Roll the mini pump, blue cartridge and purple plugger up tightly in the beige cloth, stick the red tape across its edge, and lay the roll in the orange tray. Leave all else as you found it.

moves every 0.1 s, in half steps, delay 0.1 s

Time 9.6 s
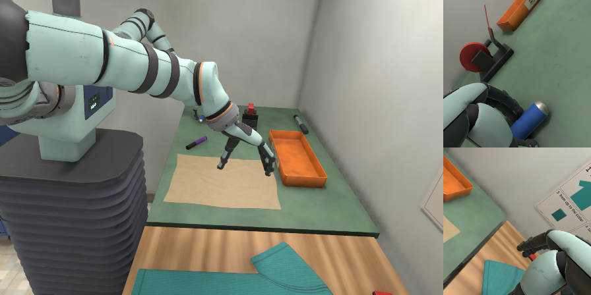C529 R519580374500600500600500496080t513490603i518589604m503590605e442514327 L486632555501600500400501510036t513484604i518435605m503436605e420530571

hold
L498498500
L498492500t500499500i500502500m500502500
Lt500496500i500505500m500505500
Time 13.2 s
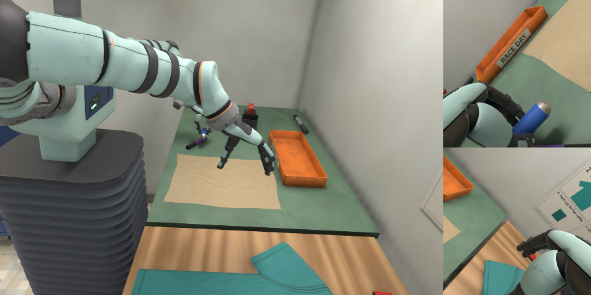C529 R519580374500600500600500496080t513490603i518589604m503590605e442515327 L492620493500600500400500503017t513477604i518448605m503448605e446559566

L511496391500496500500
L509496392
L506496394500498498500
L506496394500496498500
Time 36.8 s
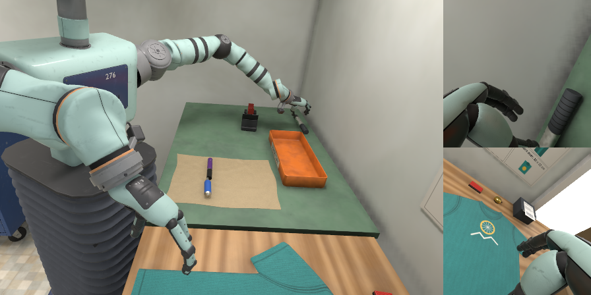C529 R485580319500600500587500451080t513490603i518589604m503590605e395515312 L599616547528585544405531500038t512486605i518435605m504435606e502546530

L519538524500494498500
L516536522500496498500
L510532519
L506528517
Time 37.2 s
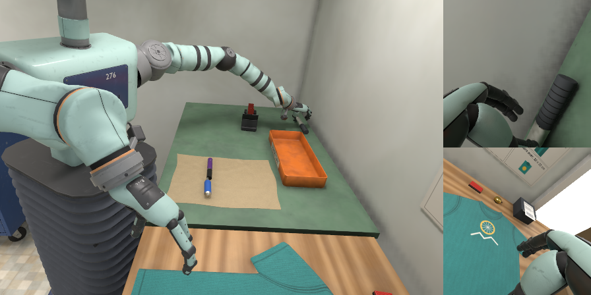C529 R485580319500600500587500451080t513490603i518589604m503590605e395515312 L604625553526586545405531496038t512486605i518435605m504435606e507556525

L505522513
L501510506
Lt501496500i500502501m500503500
Lt502494500i500505501m500506500
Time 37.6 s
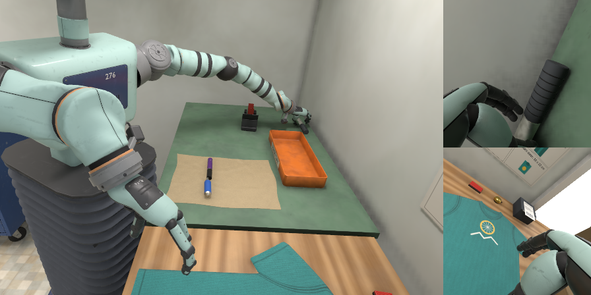C529 R485580319500600500587500451080t513490603i518589604m503590605e395514312 L605630555526586545405531496037t511485605i518435605m504435606e509563520

Li500505500
Lt502495500i500507500m500506500
L498500500t502495500i500507500m500506500
Li500506500m500506500
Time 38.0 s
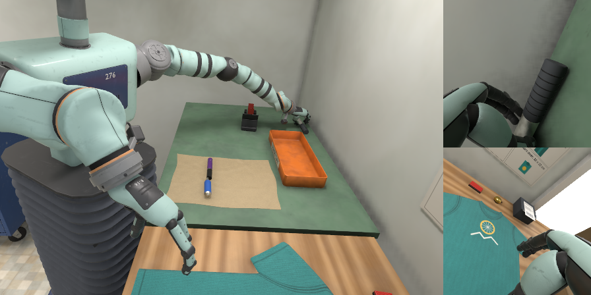C529 R485580319500600500587500451080t513490603i518589604m503590605e395515312 L605630556526585545405531496026t511479605i518440606m504442606e509564520

Lt501496500i500507500m500506500
Lt501499499i500503499m500501499
Lt502494498i500505498m500502498
Lt502489497i499507497m500503498
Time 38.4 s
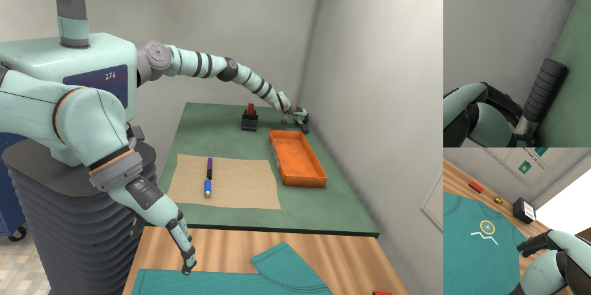C529 R485580319500600500587500451080t513490603i518589604m503590605e395515312 L605630556526585545405531496019t511478605i518446606m504446606e509564520

hold
hold
L493480489
L486462480
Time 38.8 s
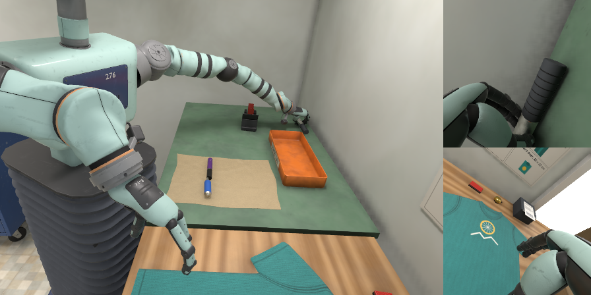C529 R485580319500600500587500451080t513490603i518589604m503590605e395515312 L605630555526585545405531496018t511477604i517446605m504446605e509562522

L477446471
L468436462t501489497
L457434453
L446440443
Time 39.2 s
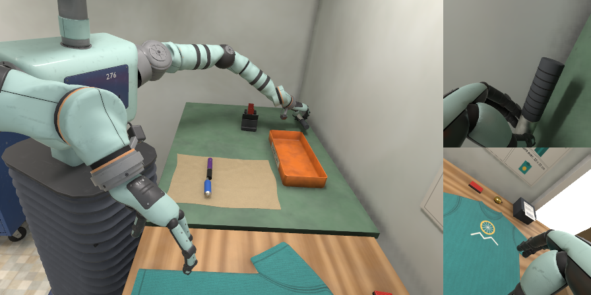C529 R485580319500600500587500451080t513490603i518589604m503590605e395515312 L601621550526585545405531496018t512477604i517446605m504446605e505551528

L439452435498500502500
L438464428500500504500
L435478420499500508500
L432490412499500510500
